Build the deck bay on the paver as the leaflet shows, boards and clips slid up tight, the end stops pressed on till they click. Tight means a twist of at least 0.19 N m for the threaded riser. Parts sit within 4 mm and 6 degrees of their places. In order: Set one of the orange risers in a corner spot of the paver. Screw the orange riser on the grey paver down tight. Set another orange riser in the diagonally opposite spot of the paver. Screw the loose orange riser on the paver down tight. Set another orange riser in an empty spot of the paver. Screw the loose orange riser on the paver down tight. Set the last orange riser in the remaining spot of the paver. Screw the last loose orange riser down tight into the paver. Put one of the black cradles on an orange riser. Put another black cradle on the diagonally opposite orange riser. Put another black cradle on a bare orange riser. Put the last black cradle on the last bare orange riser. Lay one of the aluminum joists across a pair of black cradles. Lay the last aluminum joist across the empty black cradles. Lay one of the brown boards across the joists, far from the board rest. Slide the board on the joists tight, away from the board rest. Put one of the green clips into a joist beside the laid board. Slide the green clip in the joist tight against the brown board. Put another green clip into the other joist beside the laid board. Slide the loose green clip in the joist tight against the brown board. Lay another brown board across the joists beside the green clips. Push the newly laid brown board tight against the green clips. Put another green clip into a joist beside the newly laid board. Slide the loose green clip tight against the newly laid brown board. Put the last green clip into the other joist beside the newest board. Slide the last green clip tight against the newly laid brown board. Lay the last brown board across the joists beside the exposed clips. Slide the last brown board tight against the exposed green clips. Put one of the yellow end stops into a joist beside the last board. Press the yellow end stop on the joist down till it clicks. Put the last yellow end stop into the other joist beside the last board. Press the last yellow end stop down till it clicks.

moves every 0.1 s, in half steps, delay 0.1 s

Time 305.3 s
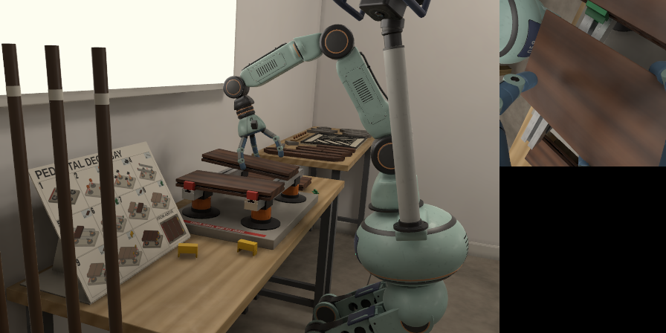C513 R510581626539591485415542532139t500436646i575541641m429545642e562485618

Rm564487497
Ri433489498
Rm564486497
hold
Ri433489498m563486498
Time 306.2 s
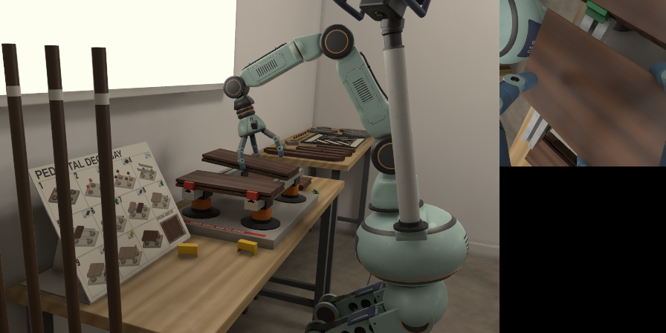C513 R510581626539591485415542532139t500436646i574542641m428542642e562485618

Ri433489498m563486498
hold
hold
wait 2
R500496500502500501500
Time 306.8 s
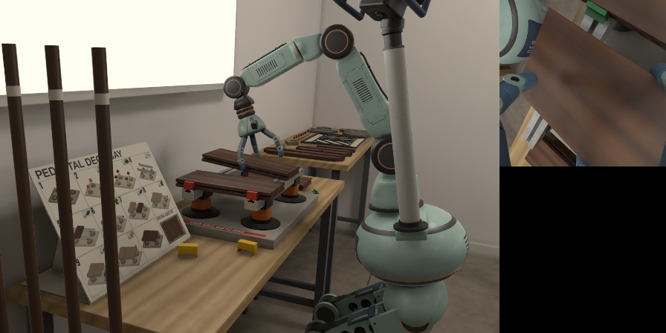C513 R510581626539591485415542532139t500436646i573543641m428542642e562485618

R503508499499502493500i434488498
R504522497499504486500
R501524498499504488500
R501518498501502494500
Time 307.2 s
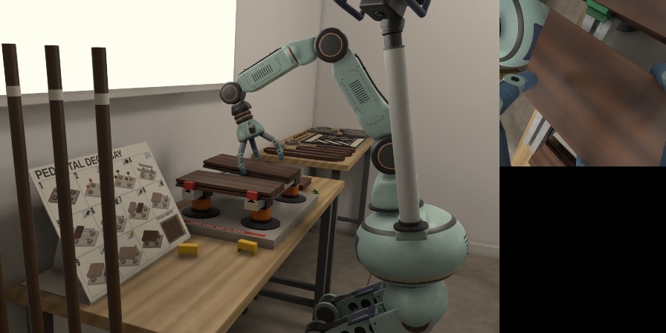C513 R511586626547587484420549533139t500436646i573543641m428542642e556489619

R503516499i434487498
R500514500500500500500
R500506500
R500504500
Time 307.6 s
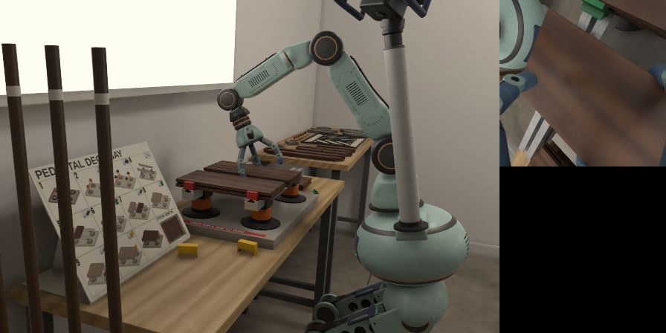C513 R511588626548586482421551533139t500436646i573542641m428542642e554490619

hold
hold
hold
Rt500485500i449500508m548498508
Rt500471493i461507507m536505507
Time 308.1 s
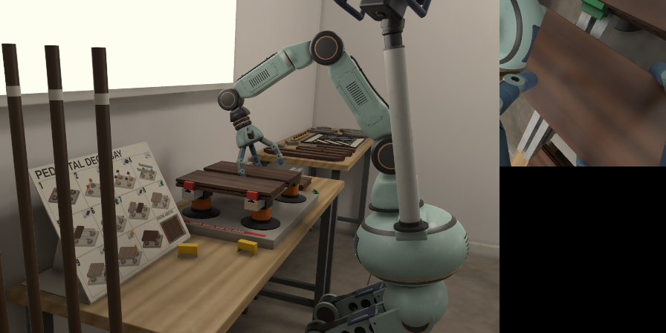C513 R511588625547586482420550533141t500433647i574542642m428542642e555490619

Ri463508507m534505507
Rt500483493i464507506m533504506
Rt500494497i465505506m531503506
Ri466504506m530503506
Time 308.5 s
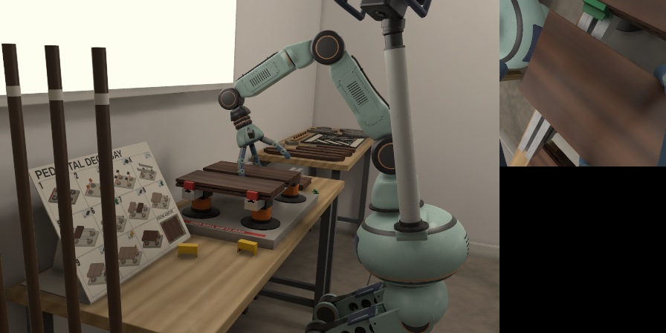C513 R511588625547587483420550533142t500405639i575548642m426548642e555490619

Ri467504506m529503506
Ri469504506m528502506
Ri470504506m527502506
Ri471504506m526502506
Ri473504505m524501505
Ri474504505m523500505
Ri475504505m522500505
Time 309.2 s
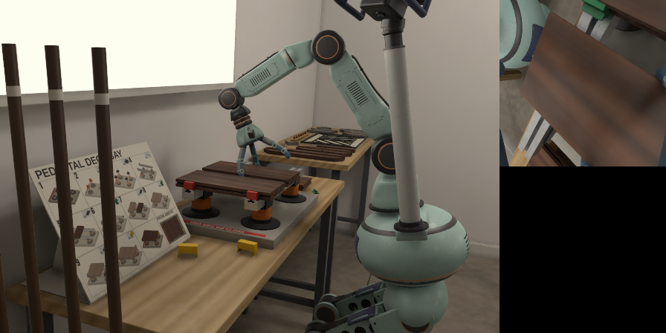C513 R511588625546587483420549533142t500405639i575551641m425551640e555490619

Ri477503505m520499506
Ri478502505m519498506
Ri480502505m518498506
Ri481501505m516497506
Ri483501505m515497506
Ri484501505m514496506
R502504501499502502500i485500505m513496505
R504500502494502511500i487500504m512496505
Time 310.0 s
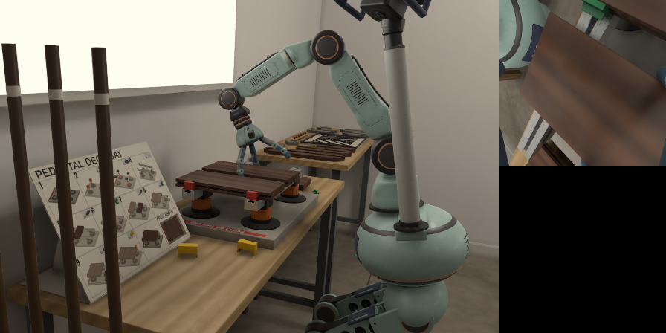C513 R511588626545587483419549533142t500405639i575551641m424550640e556489619

R505496503490502515500i488500504m511496505
R507492504486500518500i490499504m510496505
R506490501485500519500i492498504m509495505
R504490497489502517500i494497503m508495504
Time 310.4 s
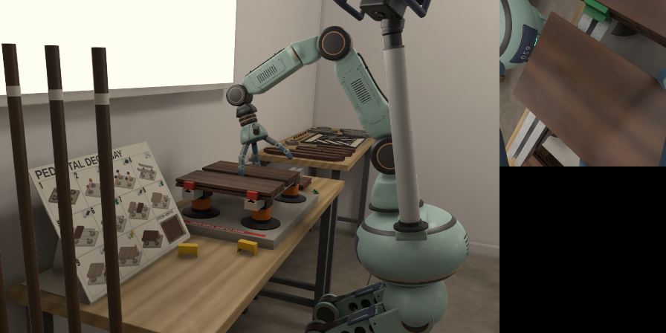C513 R512587626534591475413540529142t500405639i573552642m424549641e562485620

R500494491492502511500i496496502m506495504
R495498484i503495500m504496503
R492500480i511498496m502496502
R491500479i512500495m502497501
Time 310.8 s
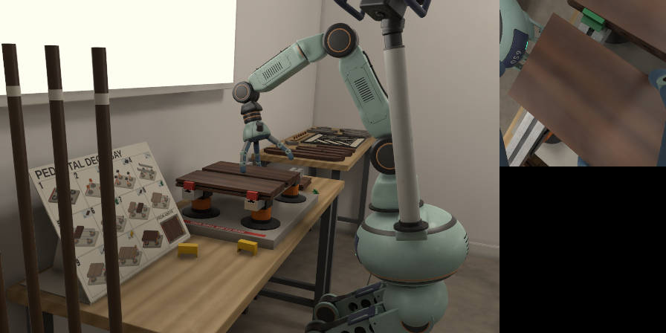C513 R511586623529591471411537528142t500405639i573546643m422546641e564484619

R493500483i510501496m503498501
Rm503499501
Rm502500501
Rm501501500
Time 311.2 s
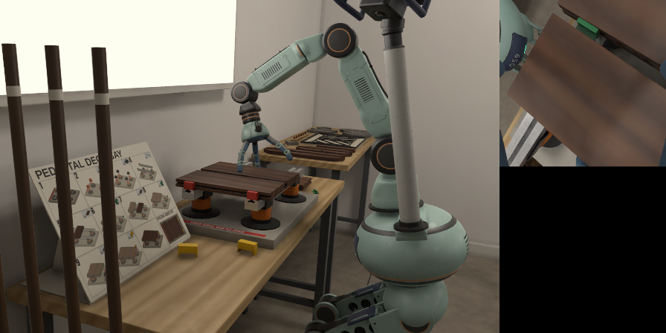C513 R510586621529591471412537528142t500405639i582548639m421545641e564484619

hold
R497500496m500502500
R495500493m499502500
R493500492m499502499
R491500491
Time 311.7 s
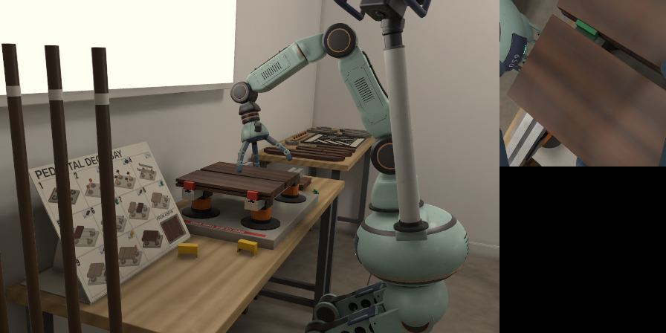C513 R510586620529591471412537528142t500405639i583548639m418546639e564484618

R492500489
R492500489m502502500
R493500492m503501501
Rm504501502
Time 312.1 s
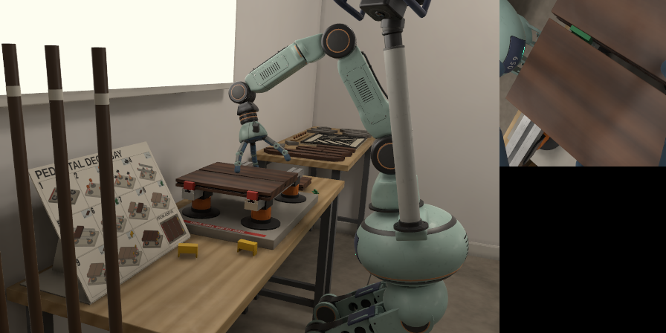C513 R508586618529591471412537529142t500405639i583548639m416547637e563485618

R499498497m505501502
hold
Rm505500502
hold
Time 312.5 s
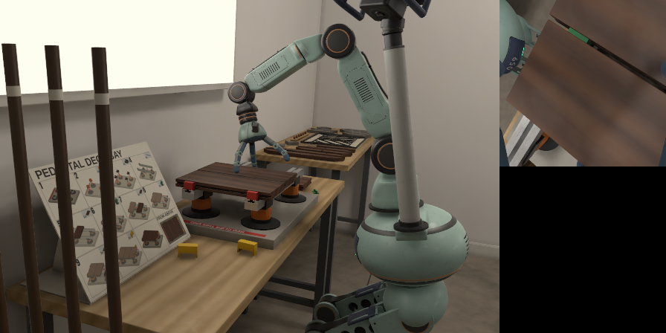C513 R508586618529591471412537528142t500405639i583548639m417549638e563485618

R501492503
R502478505m505499503
R497466505
R485462503500498500500m503498502
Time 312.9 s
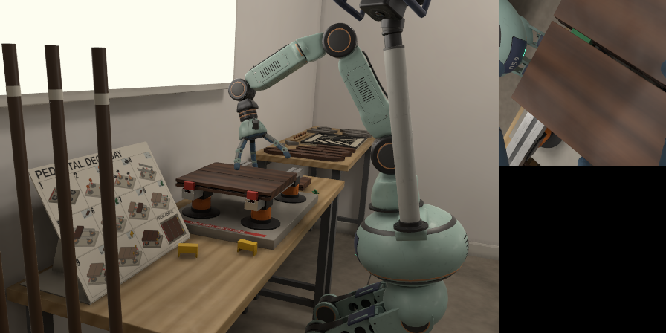C513 R508582619529591471411537528142t500405639i583548639m420548639e564484618

R459470501m500499501
R428486498m497499499
R403498499
R387502499
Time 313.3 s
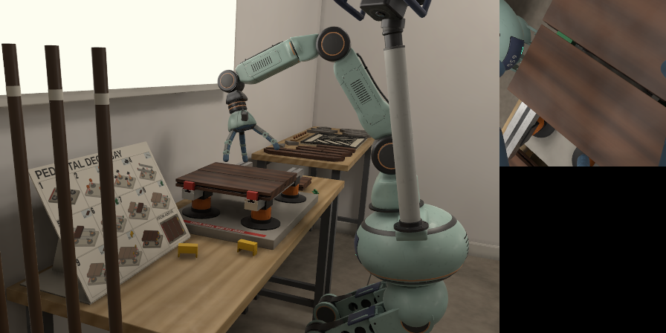C513 R493578619529591471411537528142t500405639i583547639m419547640e554490619

R383502499m499501499
R386500498
R404504497
R431512498
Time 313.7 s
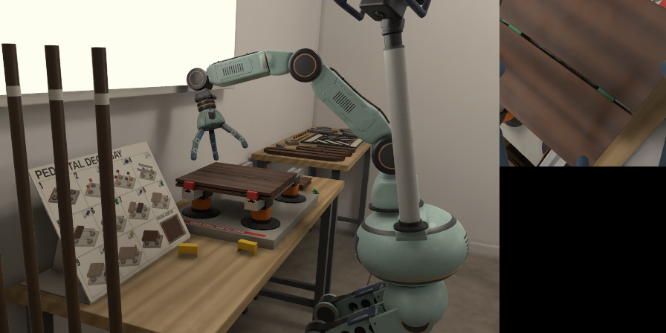C513 R469578618530591471412538528142t500405639i583547639m418548639e535508620

R457520500
R495502502500500500500
hold
hold
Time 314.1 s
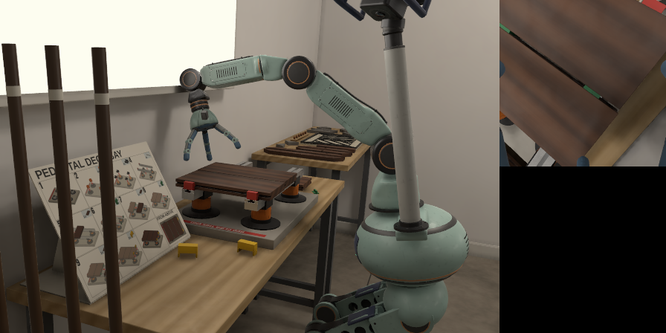C513 R468578618530591471411537528142t500405639i583548639m418548639e534509620

hold
hold
R491506495505502512500
R481512488510504523500
R481512485512506529500
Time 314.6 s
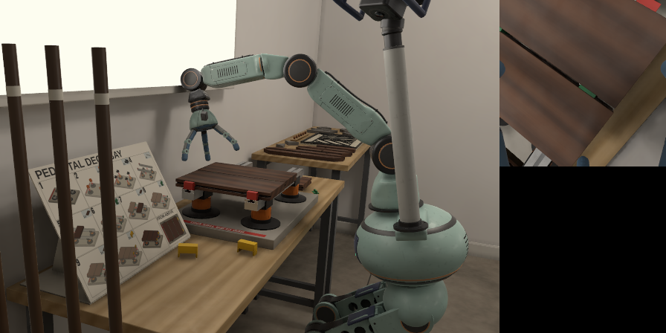C513 R466580617521594474409529530142t500405639i583547639m418548639e537505619

R482514486510506528500
R487518491508504520500
R493524496503502511500
R498528499
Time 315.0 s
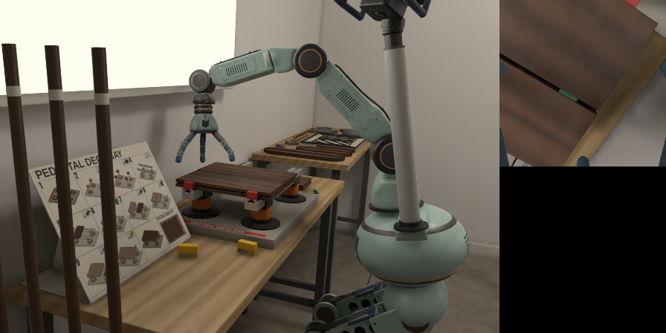C513 R463584615506598479407513534142t500405639i583547639m418548639e542500617

R500530500
R503524499
R503516499
R506508497
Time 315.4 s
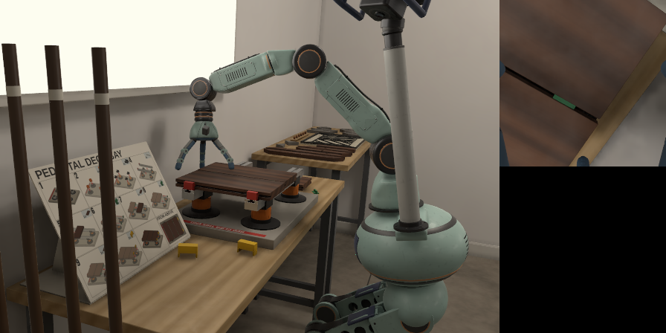C513 R463589615506598479407513534142t500405639i583547639m418548639e541501617

R509502496
R511500497
R510500498
R505500498
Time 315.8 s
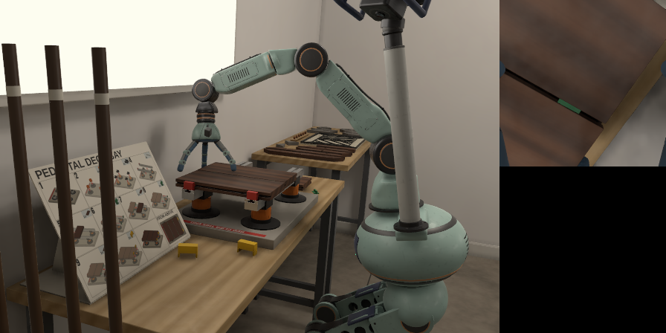C513 R465589614506598479407513534142t500405639i583547639m418548639e543499617

hold
hold
R503500499m500499500
R504500497
Rm500498501
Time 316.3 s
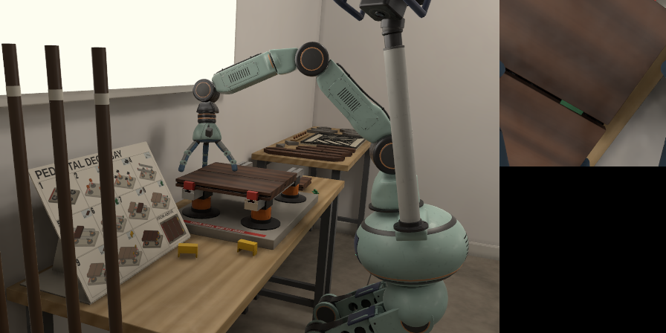C513 R466589614506598479407513534142t500405639i583547639m418549638e543499617

Rm500497501
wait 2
R503500499m501496501
R505500498502502501500
hold
R503498499m500496502
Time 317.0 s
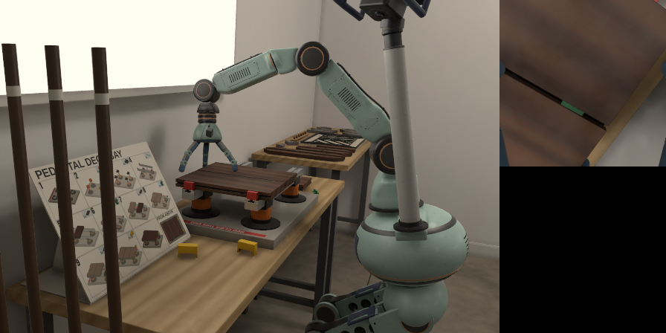C513 R466590614506598480407512534142t500405639i583547639m418548638e544498616

hold
hold
R496488503m501496501
R494476506
R505466507504500500500
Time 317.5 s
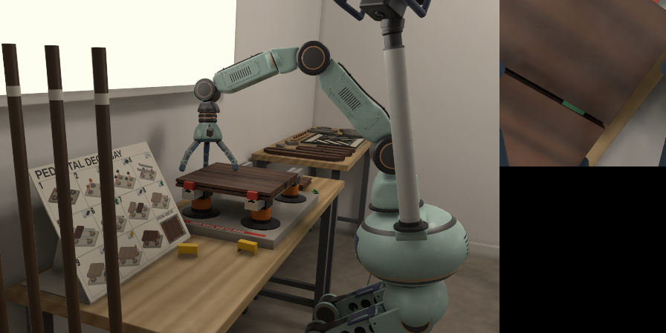C513 R465588614505598480407512534142t500405639i583547639m418546639e544498617

R518458505511500501500m500499500
R524462501517500502500m499501500
R526472502520500501500m499503499
R517484502513500500500
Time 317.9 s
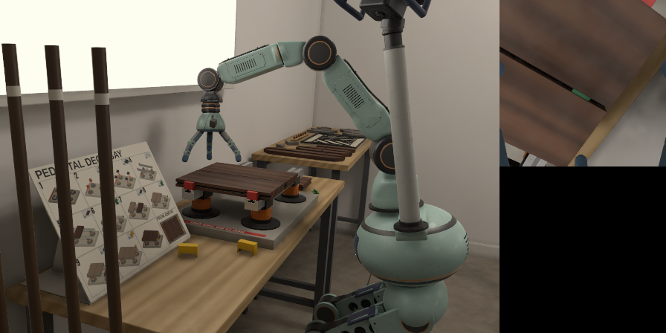C513 R469580616504599489407508535142t500405639i583547639m418545639e551492614

hold
R500500500
hold
hold
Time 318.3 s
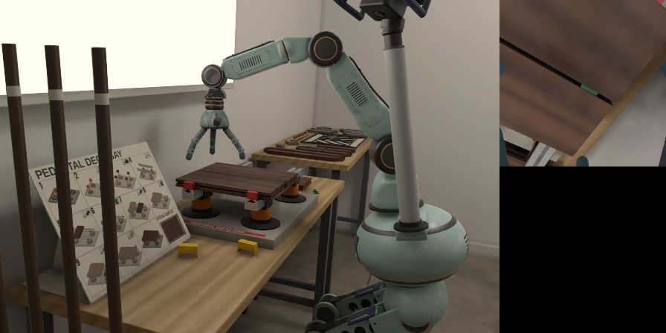C513 R471578616504600493407507535142t500405639i583547639m418547639e552491614

Rt500502501i498499501m502500501
Rt500506504i494497504m505498504
Rt500510506i491495506m509495506
Rt500510507i490494507m510494507
hold
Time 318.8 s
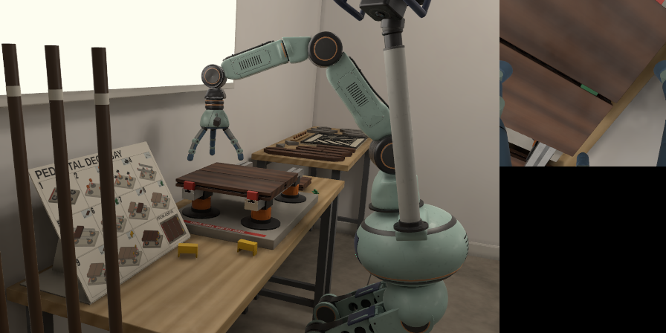C513 R471578616504600493407507535142t500414644i575543644m425543644e552491614

hold
Rt500502501
Rt500501500
R504500502500502500500t500506500i495497500m505497500
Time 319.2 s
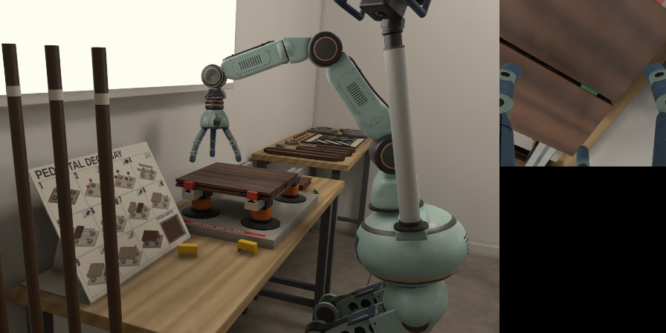C513 R471578616504600493407507535142t500418647i571541647m429541647e551491614

R520502513500510500500t500512500i490494500m511494500
R538502527502518501500m510494500
R551502536502522501500t500509499i491495499m509495499
R557504542503524499500t500506499i491495499m510494499
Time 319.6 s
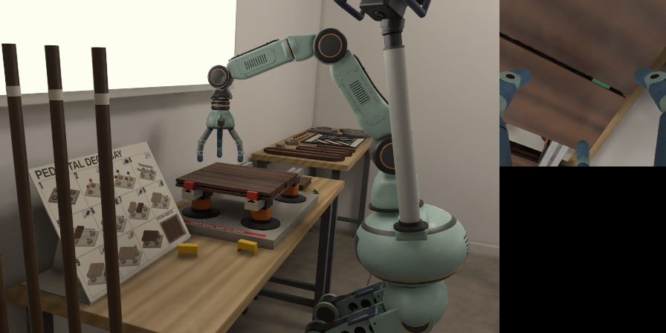C513 R478579621503600493411506545122t500431647i560535647m440534647e558487615

R559504542503526499500t500505500i491495500m510494500
R559504542503528499500t500506500i490494500m511494500
R558504540501526498500t500507500i489494500m511494500
R558504540501526498500t500508500i490494500m511494500
